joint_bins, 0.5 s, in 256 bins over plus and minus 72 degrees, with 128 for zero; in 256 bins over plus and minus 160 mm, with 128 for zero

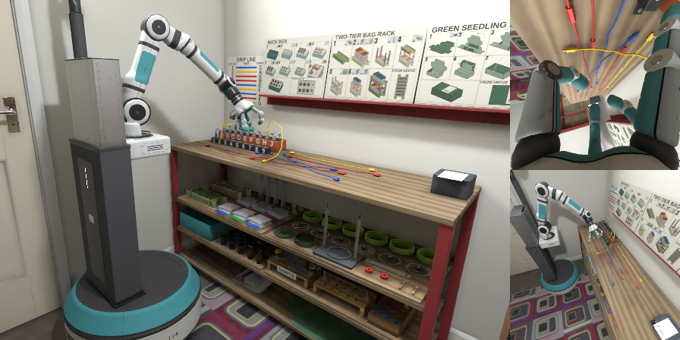R joints 14 12 117 -54 35 78, 572 -238 946, 29 -56 -78, 53 -58 62, 40, tips 0 -28 133, 111 -36 131, 17 23 133, -16 22 133, -113 -36 129. Torso joints 563. Base. Camera -622 -1312 1173, 71 65 -27, 68 -74 2

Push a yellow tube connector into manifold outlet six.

135 133 120 151 135 153 65 128 128 128 128 128 128 128 128 128 128 128 128 128 128 128 128 128 128 128
